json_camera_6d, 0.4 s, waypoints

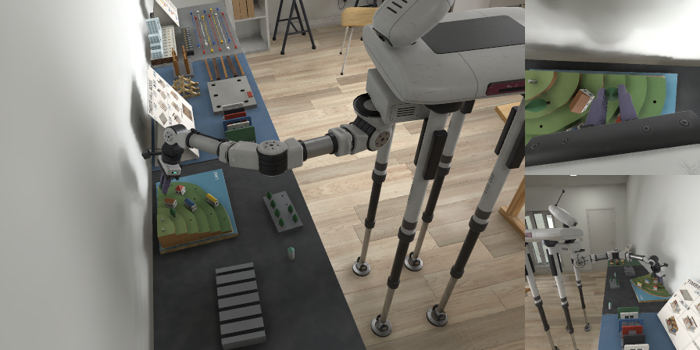R -361 47 1443, -31 82 48, -46 -57 67, 18. Base. Camera 1084, -8 -73 -68
{"arm": {"position": [-0.361, 0.047, 1.443], "rotation": [-0.830, 0.016, -0.557, -0.464, -0.574, 0.675], "gripper": 0.018}, "base": [0.000, 0.000, 0.000]}

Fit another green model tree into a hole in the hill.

{"arm": {"position": [-0.362, 0.053, 1.448], "rotation": [-0.829, 0.023, -0.558, -0.465, -0.583, 0.667], "gripper": 0.000}, "base": [0.000, 0.000, 0.000]}
